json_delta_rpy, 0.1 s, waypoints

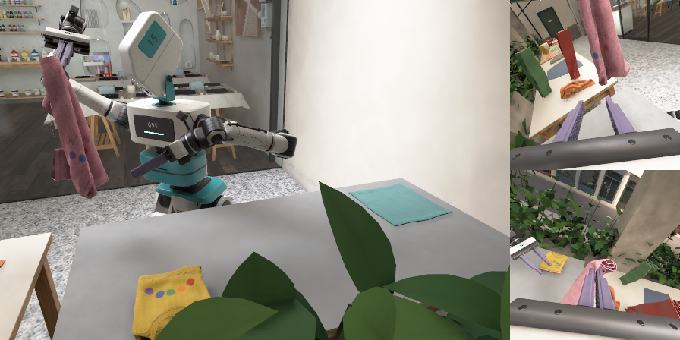R 462 -50 1376, 71 52 -47, 67 -71 22, 4. L 468 225 1085, 42 -77 -48, -91 -36 -22, 49. Base. Camera 1161 936 1478, -83 -40 -38, -43 90 0

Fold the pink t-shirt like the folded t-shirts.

{"right": {"position": {"x": 0.0, "y": 0.3, "z": 0.1}, "rotation": {"roll": 0.4, "pitch": 0.1, "yaw": 0.3}, "grip": 0.00}, "left": {"position": {"x": 0.3, "y": 0.3, "z": 0.0}, "rotation": {"roll": 0.0, "pitch": -0.1, "yaw": 0.2}}, "base": {"forward": -7.8, "left": 0.1, "turn_left": -3.7}}
